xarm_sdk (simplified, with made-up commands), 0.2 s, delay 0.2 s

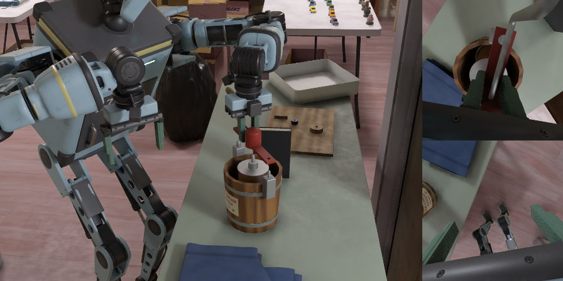R 441 -220 307, 0 0 -100, -31 -95 0, 110. L 525 86 246, 0 0 -100, 43 90 0, 24. Base. Camera 1277 -840 902, -60 63 -49, 73 68 -3
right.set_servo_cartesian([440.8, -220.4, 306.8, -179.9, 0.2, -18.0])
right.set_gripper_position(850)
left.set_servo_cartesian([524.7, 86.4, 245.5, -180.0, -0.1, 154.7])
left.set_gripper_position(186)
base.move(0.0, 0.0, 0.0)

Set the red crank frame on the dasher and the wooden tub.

right.set_servo_cartesian([440.3, -220.0, 306.9, -179.9, 0.2, -18.0])
left.set_servo_cartesian([527.4, 81.2, 229.8, -180.0, -0.1, 156.2])
left.set_gripper_position(0)
base.move(0.0, 0.1, 0.0)
